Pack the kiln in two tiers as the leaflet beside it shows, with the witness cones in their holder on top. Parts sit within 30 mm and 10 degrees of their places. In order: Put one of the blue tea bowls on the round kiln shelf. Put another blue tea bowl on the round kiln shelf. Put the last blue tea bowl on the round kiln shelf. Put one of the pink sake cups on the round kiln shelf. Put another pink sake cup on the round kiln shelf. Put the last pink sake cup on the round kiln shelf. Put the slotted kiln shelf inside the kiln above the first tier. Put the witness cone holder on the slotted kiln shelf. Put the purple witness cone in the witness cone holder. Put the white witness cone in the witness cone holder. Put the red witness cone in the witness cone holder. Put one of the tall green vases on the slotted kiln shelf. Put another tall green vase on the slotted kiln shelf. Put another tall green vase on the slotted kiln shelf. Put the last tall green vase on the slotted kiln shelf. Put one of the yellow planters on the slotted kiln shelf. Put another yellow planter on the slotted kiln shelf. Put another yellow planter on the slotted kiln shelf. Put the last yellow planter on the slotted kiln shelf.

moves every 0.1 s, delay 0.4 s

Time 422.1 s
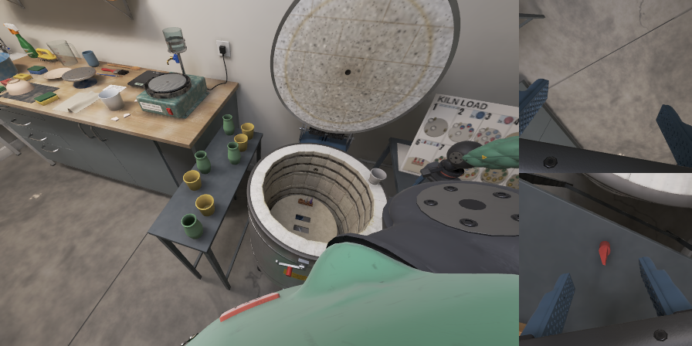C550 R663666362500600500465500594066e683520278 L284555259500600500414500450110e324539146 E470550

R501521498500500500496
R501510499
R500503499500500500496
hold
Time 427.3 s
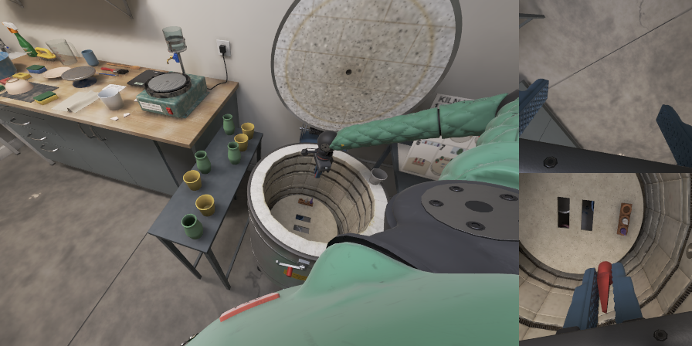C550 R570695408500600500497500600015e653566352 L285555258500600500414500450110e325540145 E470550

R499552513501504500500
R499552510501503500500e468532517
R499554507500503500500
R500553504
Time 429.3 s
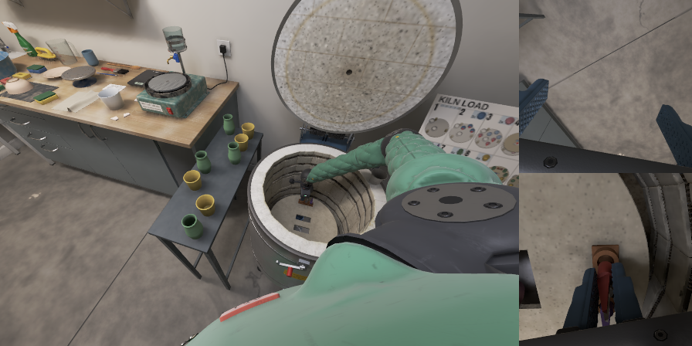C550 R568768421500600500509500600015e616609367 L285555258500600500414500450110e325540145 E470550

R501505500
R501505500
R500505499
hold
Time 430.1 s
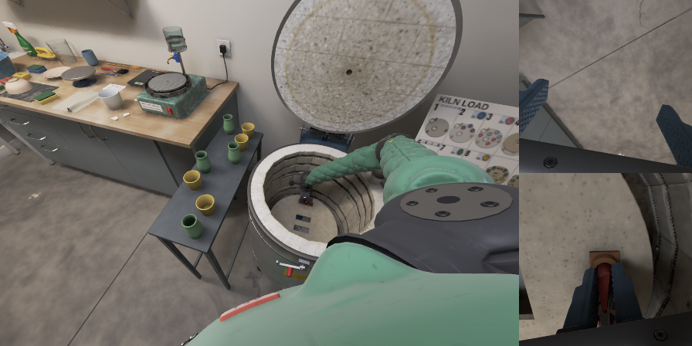C550 R569773421500600500509500600015e613613366 L285555258500600500414500450110e325540144 E470550

R501500500500500500540
R500499500500500500532
hold
hold
R501497499
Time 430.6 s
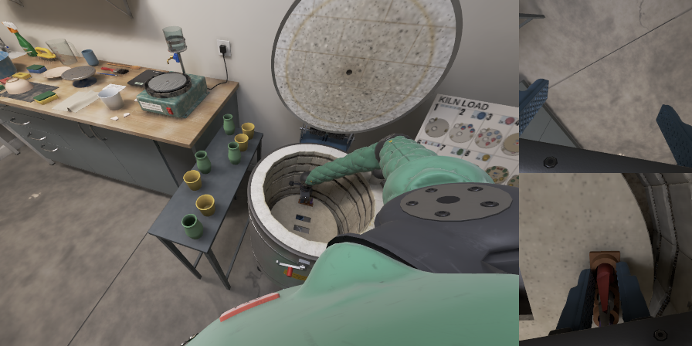C550 R569773421500600500509500600045e613613366 L285555258500600500414500450110e325540145 E470550

R501485499
R500470500
R501455500
R500448499
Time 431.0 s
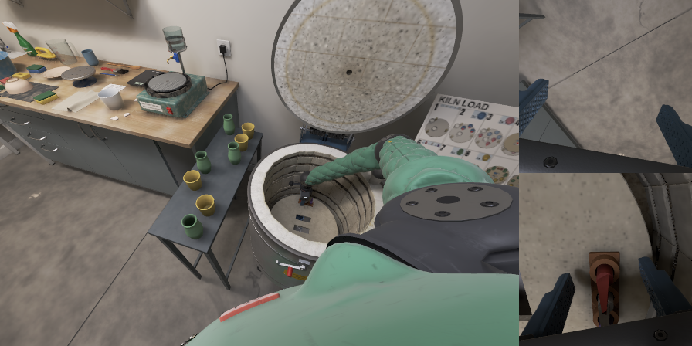C550 R569773421501600500509500600066e613613366 L285555258500600500414500450110e325540144 E470550

R501445499
R500444498499499501500e524464499
R500444497499498501500
R499443495499497500500
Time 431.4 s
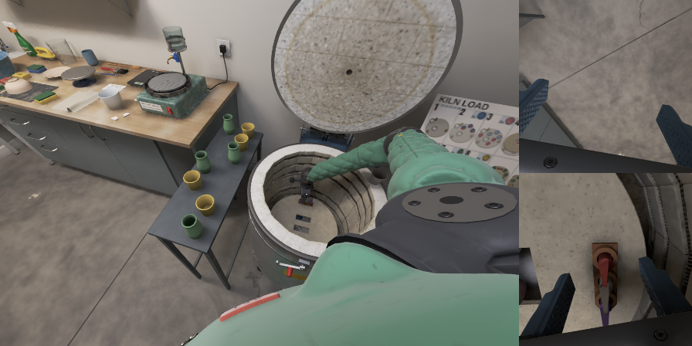C550 R569759421501600501509499600066e623601367 L285555258500600500414500450110e325540144 E470550

R499445493499497500500
R499444492500498500500
R499445490500498500500
R498445489499497500500
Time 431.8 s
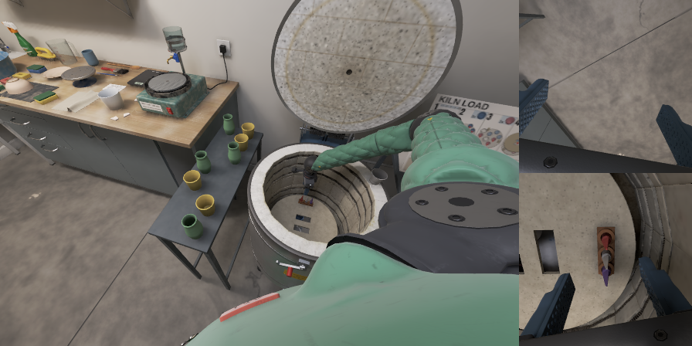C550 R568736420500600500507500600066e634585365 L285555258500600500414500450110e325540145 E470550

R498444488499497500500
R498446487499497500500
R497445487500497500500
R497447487500497500500
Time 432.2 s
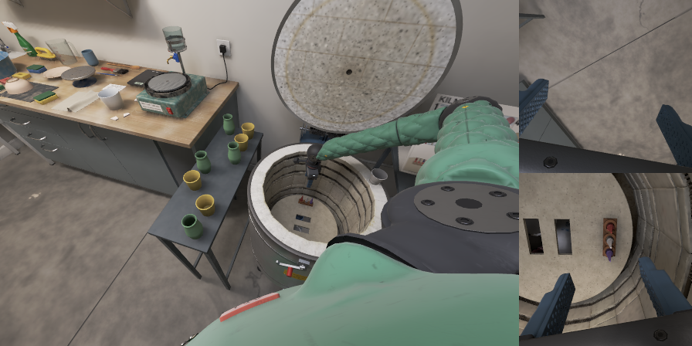C550 R567713417500600501503499600066e645573358 L285555258500600500414500450110e325540145 E470550

R495445488500496500500
R492447488499496500500
R486446490499496500500
R481449491499497500500
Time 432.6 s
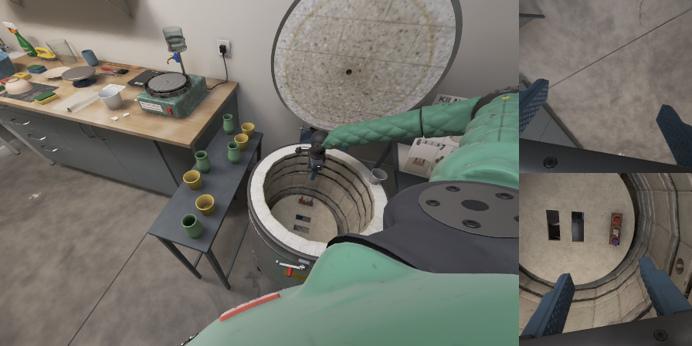C550 R566690412500600501498499600066e654564351 L285555258500600500414500450110e325540145 E470550

R474452494500497500500e495494507
R468457497500497500500e489497514
R461463502499496501500e480502523
R456471504499496500500
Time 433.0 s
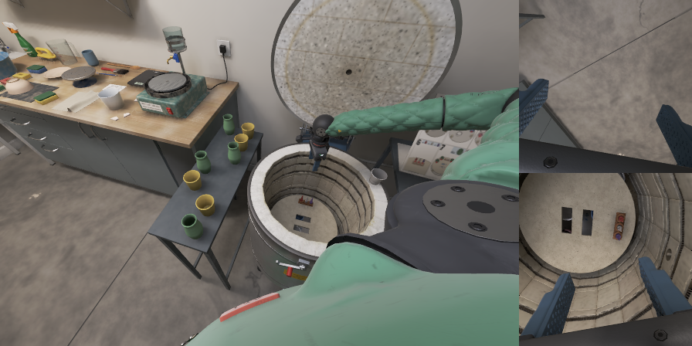C550 R561668407500600500493500600066e658559347 L285555258500600500414500450110e325540145 E470550

R452478507500497500500
R448483509500497500500
R448489511500497500500
R448493512500497500500
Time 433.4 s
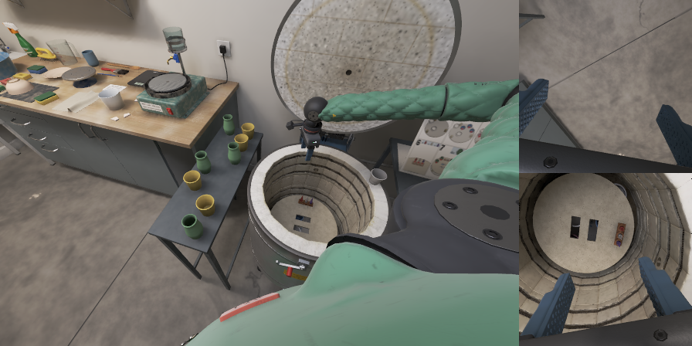C550 R547651407500600500488500599066e653558354 L285555258500600500414500450110e325540145 E470550

R448498512500497501500e453511536
R448500513500497501500e450509535
R447501514500497500500
R447502514501497500500
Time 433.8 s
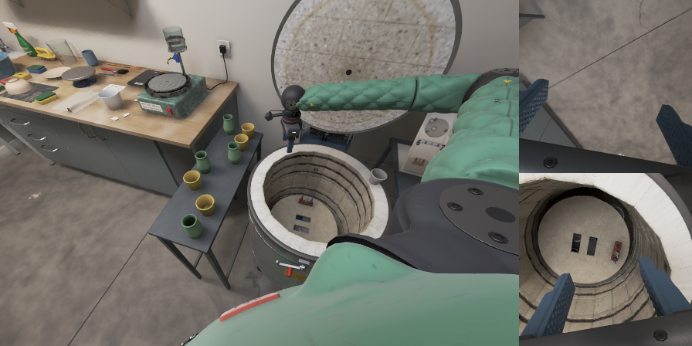C550 R525645411501600500483500599066e638563368 L285555258500600500414500450110e325540145 E470550

R448502515501497501500
R449502515500497501500
R450501513500498500500
R455501512501498500500
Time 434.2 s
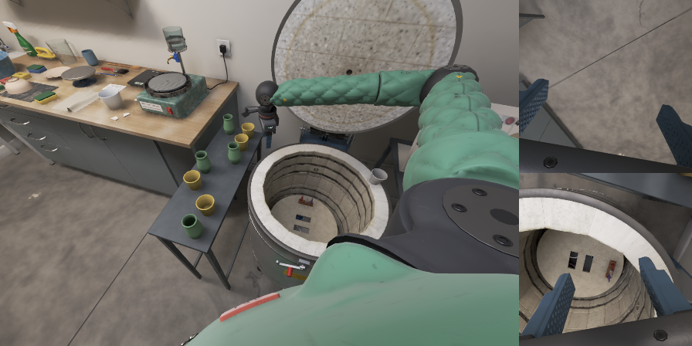C550 R503646416501600499479501598066e619566380 L285555258500600500414500450110e326540144 E470550

R462500511e457504515
R471500508
R484499504
R496500501500499500500
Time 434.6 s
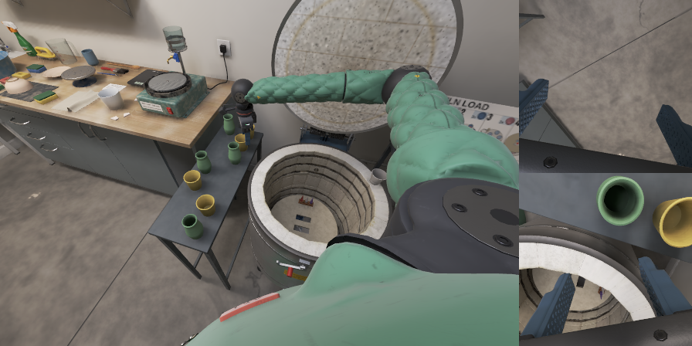C550 R481647422501600499476501597066e599570388 L285555257500600500414500450110e326541144 E470550

hold
hold
hold
hold
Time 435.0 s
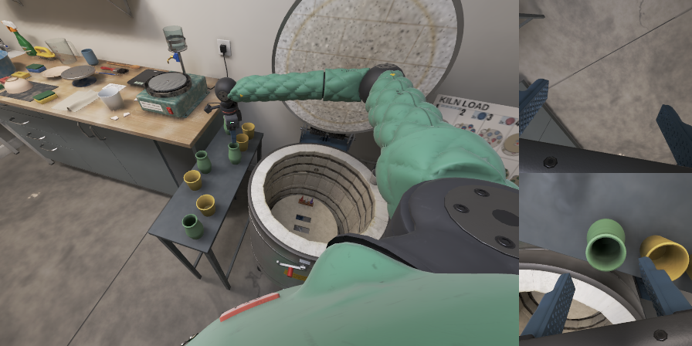C550 R471647425501600500475500597066e592570391 L286555257500600500414500450110e327541144 E470550

hold
R502499499
hold
hold
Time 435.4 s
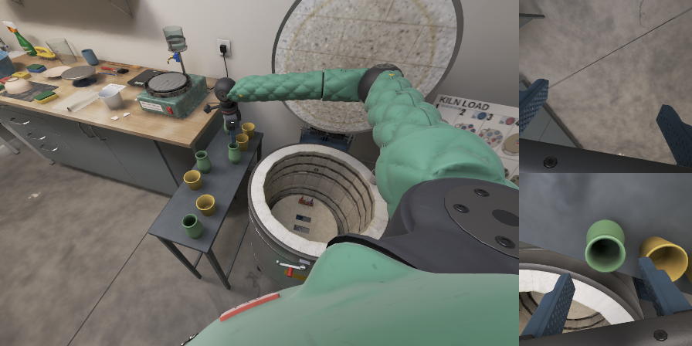C550 R471647425501600500474500597066e591570391 L286555257500600500414500450110e326541144 E470550

hold
hold
R502512500500500501508
R502525500
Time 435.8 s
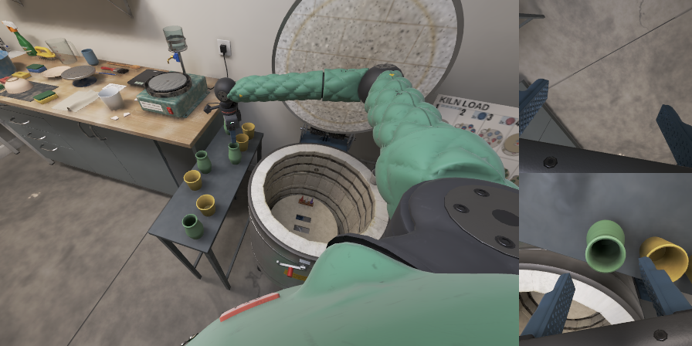C550 R471647425501600500474500597066e591570391 L286555257500600500414500450110e326541144 E470550

R502531499
R501529499
R502525500
R501518500
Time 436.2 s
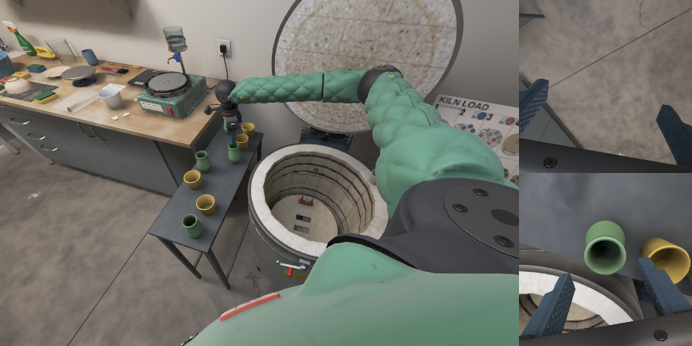C550 R471653425500600500474500597074e591573391 L286555257500600500414500450110e326541144 E470550

R501510499
hold
hold
hold
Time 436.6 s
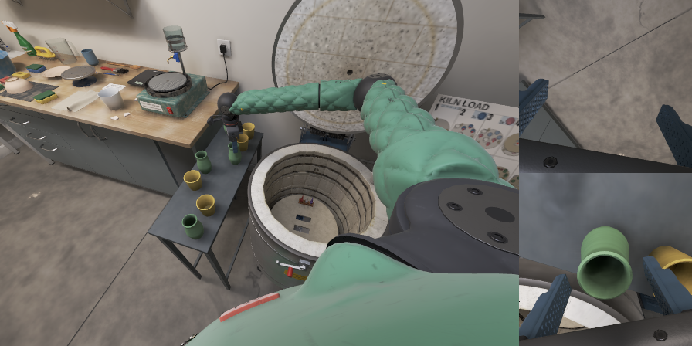C550 R471664425500600500474500597074e590577390 L286555257500600500414500450110e326541144 E470550

hold
R501499500500500500494
hold
R501498499500500500494
hold
R502499499500500500494
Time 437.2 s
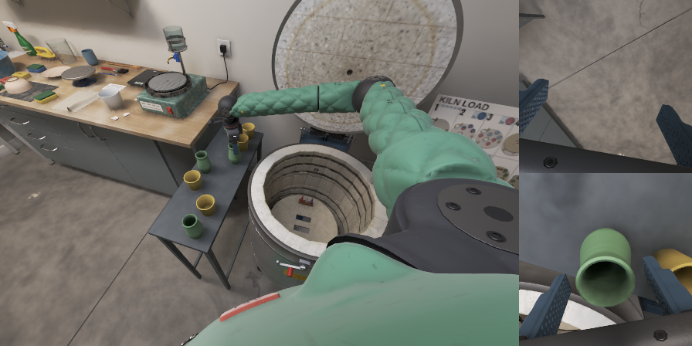C550 R471665425500600500474500597070e589578390 L286555257500600500414500450110e326541144 E470550

R502499500
R501499500500500500494
hold
R501499499500500500494
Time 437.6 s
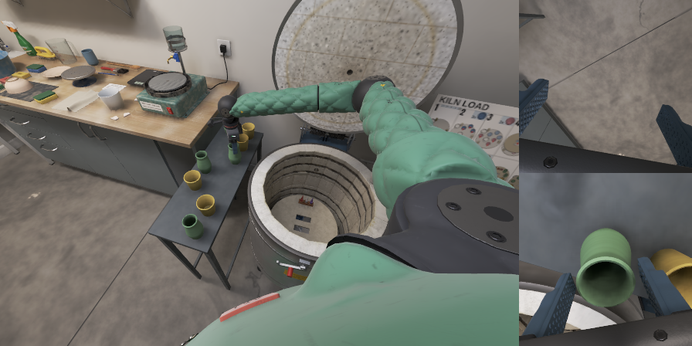C550 R471665425500600500474500597058e589578390 L286555257500600500414500450110e326541144 E470550

hold
R502499499500500500494
hold
R503491499
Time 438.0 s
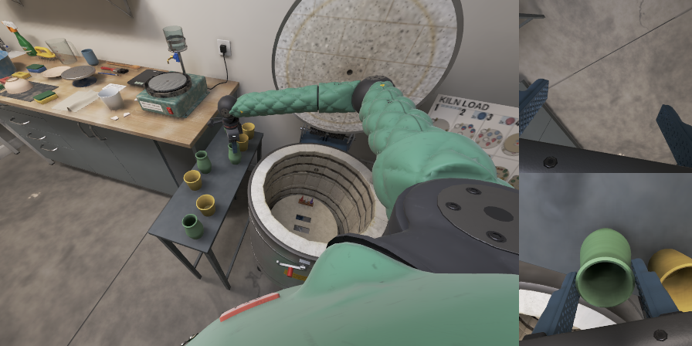C550 R471665425500600500474500597051e589578390 L286555257500600500414500450110e326541144 E470550

R506478498
R516469495
R530467490e526483495
R543474486
R550481485
